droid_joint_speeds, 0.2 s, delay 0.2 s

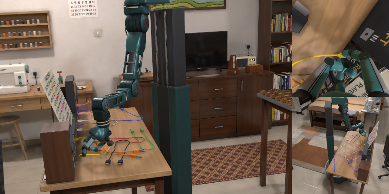R joints -30 14 78 2 -94 51, 487 151 40, 57 -22 -79, 73 -29 61, 20, tips 0 29 107, 12 7 149, -10 6 149. Torso joints 767. Base. Camera 1009 1493 628, -53 -82 -23, -83 55 -5

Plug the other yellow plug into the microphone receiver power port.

[0.07, 0.07, -0.11, 0.00, 0.03, -0.07, 0.96, 0.000, 0.000, 0.000, 0.000, 0.000, 0.000, 0.000, 0.000, 0.000, 0.000, 0.000, 0.000, 0.00]
